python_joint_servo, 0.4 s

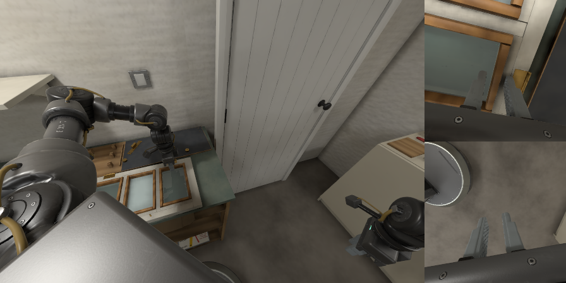R joints 106 43 -117 131 -70 -1 109, 405 -280 111, 0 0 -100, 92 -39 0, 22. L joints 95 64 -115 115 -70 -6 -86, 412 432 39, 0 0 -100, 70 71 0, 27. Torso joints 799. Base. Head 29 43. Camera 122 39 620, 64 35 -68, 48 -88 0
right.servo_j([1.858, 0.742, -2.042, 2.290, -1.228, -0.019, 1.899])
right.gripper.move(0.022)
left.servo_j([1.656, 1.122, -2.016, 2.004, -1.220, -0.112, -1.498])
left.gripper.move(0.027)
torso.move(0.799)
base.move(0.000, 0.000, 0.000)
head.move(0.500, 0.750)

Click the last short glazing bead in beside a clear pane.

right.servo_j([1.858, 0.743, -2.042, 2.292, -1.228, -0.020, 1.900])
left.servo_j([1.702, 1.150, -1.994, 2.017, -1.272, -0.078, -1.408])
left.gripper.move(0.028)
